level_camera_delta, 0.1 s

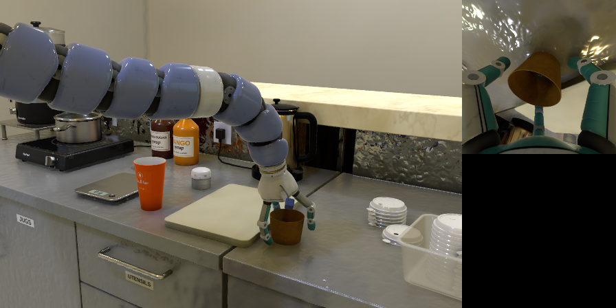R 135 426 983, 25 95 21, -93 16 34, 103, tips 0 -59 147, 51 30 147, -51 30 147. Camera 463, 0 25 97, 100 -1 0

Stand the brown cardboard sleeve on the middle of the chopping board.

R500500500500500500485t500512500i490494500m509494500
